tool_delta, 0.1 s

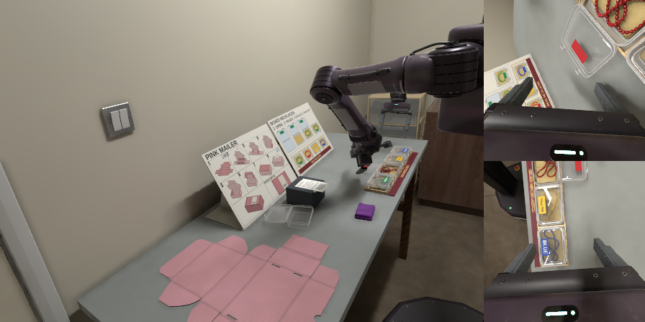R 697 459 1423, -26 91 -34, -79 0 61, 102. L 449 525 1230, 3 63 78, -2 78 -63, 110. Base. Camera 605, -4 36 93, 99 11 0

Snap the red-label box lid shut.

R499500501 L502511515501500501500 B500500500
